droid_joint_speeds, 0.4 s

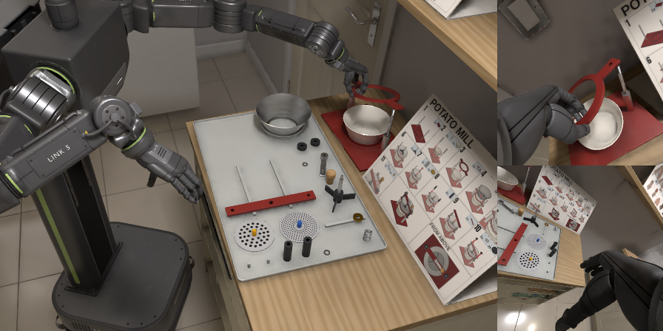R joints 142 87 -120 138 80 -80 51, 402 -299 287, 0 0 -100, 100 0 0, 81, tips 13 -10 103, 18 89 104, 3 90 105, -11 90 102, -24 88 86. L joints 82 29 -76 57 48 -69 69, 734 251 180, 12 -12 -99, -83 -56 -3, 10, tips 12 -30 104, 20 -53 105, 6 -53 105, -8 -35 47, -18 -35 43. Torso joints 745. Base. Camera 692 -921 1012, -16 69 -70, 97 22 0

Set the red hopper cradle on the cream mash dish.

[0.00, 0.00, 0.00, 0.00, 0.00, 0.00, 0.00, 0.00, 0.000, 0.000, 0.000, 0.000, 0.000, 0.000, 0.000, 0.000, 0.000, 0.000, 0.000, 0.000, 0.000, 0.000, 0.000, -0.01, -0.02, -0.05, 0.04, -0.14, 0.01, 0.13, 1.00, 0.000, 0.000, 0.000, 0.000, 0.000, 0.000, 0.000, 0.000, 0.000, 0.000, 0.000, 0.000, 0.000, 0.000, 0.000, 0.000, 0.000, 0.000, 0.000]
